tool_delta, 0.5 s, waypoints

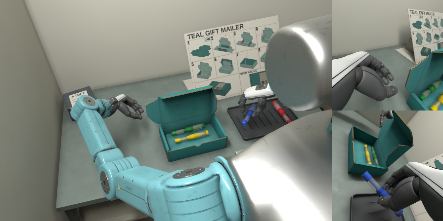R 250 719 761, -8 100 1, -89 -8 46, 15, tips 15 32 124, 21 63 125, 5 62 126. L -150 702 771, 71 70 1, 3 -2 -100, 14, tips 15 -32 124, 21 -61 126, 4 -61 126. Base. Camera 1666, -5 67 74, 100 7 0

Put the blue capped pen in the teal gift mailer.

R610588506497506565485t501516495i500491497m500493498 L500500500500500500501t500500500i500500500m500500500 B500500500
